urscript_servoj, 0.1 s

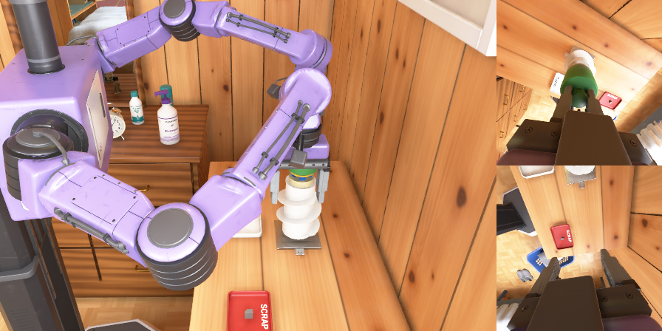R joints 80 50 115 101 33 139 95, 507 -233 312, 0 0 -100, 99 -17 0, 79. L joints 118 -3 52 53 -14 -96 76, 594 -4 312, 0 0 -100, 8 -100 0, 28. Torso joints 764. Camera 284 -879 795, 16 84 -52, 98 -19 0
servoj([1.3950, 0.8752, 2.0143, 1.7592, 0.5790, 2.4317, 1.6541]) # right
rq_move(41) # right
servoj([2.0584, -0.0588, 0.9010, 0.9252, -0.2500, -1.6676, 1.3215]) # left
rq_move(178) # left
set_torso([0.764])

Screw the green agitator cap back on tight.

servoj([1.3949, 0.8752, 2.0145, 1.7593, 0.5788, 2.4318, 1.6549]) # right
servoj([2.0535, -0.0590, 0.8984, 0.9289, -0.2561, -1.6574, 1.3195]) # left
rq_move(255) # left
